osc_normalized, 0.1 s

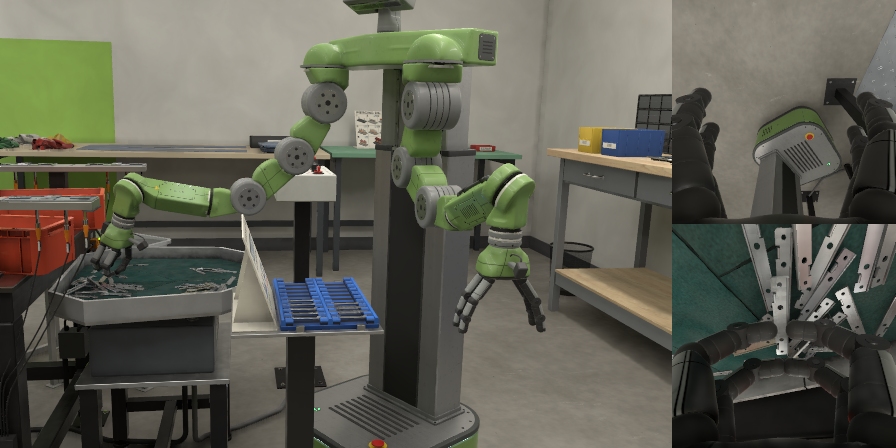R 591 -505 36, 19 -29 -94, 84 55 0, 6, tips 18 -13 131, 18 10 131, -18 6 129, -18 -6 129. L 245 539 114, 0 0 -100, 83 -56 0, 126, tips 18 74 147, 18 -74 147, -18 -74 147, -18 74 147. Base. Camera 1234 1228 514, -63 -75 -18, -77 64 2

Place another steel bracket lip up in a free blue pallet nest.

[-0.012, 0.028, 0.022, 0.000, 0.000, 0.007, 1.00, 0.000, 0.000, 0.000, 0.000, 0.000, 0.000, 0.000, 0.000, 0.000, 0.000, 0.000, 0.000, 0.000, 0.000, 0.000, 0.000, 0.000, 0.000, -1.00, 0.000, 0.000, 0.000, 0.000, 0.000, 0.000, 0.000, 0.000, 0.000, 0.000, 0.000, 0.000, 0.000, 0.000, 0.000]
